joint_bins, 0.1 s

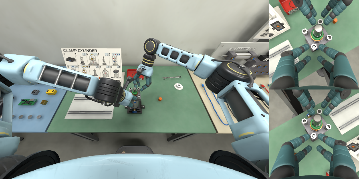R joints 83 22 -85 76 110 -93 -5, 455 -32 191, -39 24 -89, 51 86 1, 19, tips 18 -18 130, 19 17 131, -19 14 130, -19 -14 130. L joints 103 36 -108 137 -116 67 -13, 372 33 189, 38 -23 -90, -51 -86 0, 22, tips 19 19 131, 19 -20 131, -19 -17 130, -19 17 130. Torso joints 781. Base. Head 0 54. Camera 127 1 621, 58 0 -81, 0 -100 0

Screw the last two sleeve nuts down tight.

128 126 128 127 128 127 126 27 128 128 128 128 128 128 128 129 128 128 128 128 128 127 128 128 128 129 132 31 128 128 128 128 128 128 128 128 128 128 128 128 128 128 128 128 128 128
